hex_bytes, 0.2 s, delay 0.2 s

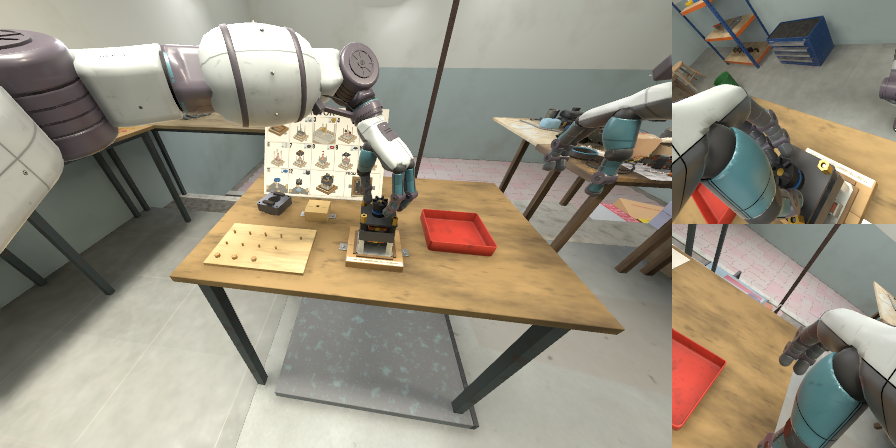R 489 200 426, 0 100 -1, 13 1 99, 90, tips 22 3 153, 34 113 155, 9 113 154. L 97 266 424, -3 100 0, -75 -2 67, 38, tips 22 -29 153, 34 -87 155, 9 -87 154. Base. Head 4 38. Camera 418, 0 61 79, 100 0 0

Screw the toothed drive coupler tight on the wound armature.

8008008008008008003DF8008008008008008008008008007FB7F67FA7F580341FADC800800800800800800800800800800800800800800
